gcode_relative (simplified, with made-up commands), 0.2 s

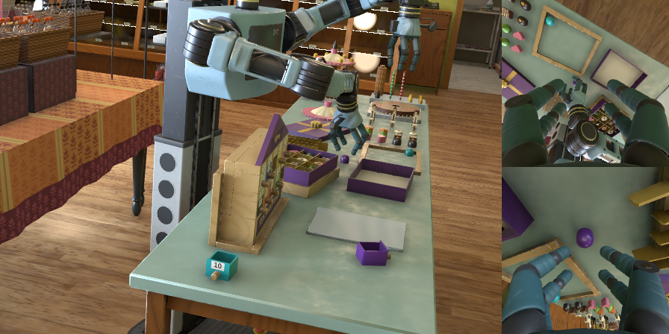R 309 257 50, 5 33 -94, -99 15 0, 37, tips 19 -27 131, 19 26 131, -19 26 131, -19 -27 131. L 423 280 318, 0 0 -100, 64 -77 0, 54, tips 19 36 131, 19 -35 131, -19 -35 131, -19 36 131. Base. Camera 900 -1552 582, -43 84 -32, 87 48 9

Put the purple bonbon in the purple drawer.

T1 G91 G1 X0.1 Y-0.2 Z-10.7 A0.0 B0.0 C0.0 S35.2
T1 M100 (thumb) 0.0 3.3 -0.4
T1 M100 (index) 0.0 -2.9 -0.6
T1 M100 (middle) 0.0 -3.1 0.0
T1 M100 (ring) 0.0 2.6 -0.1
T2 G91 G1 X0.0 Y0.0 Z0.0 A0.0 B0.0 C0.0 S54.3
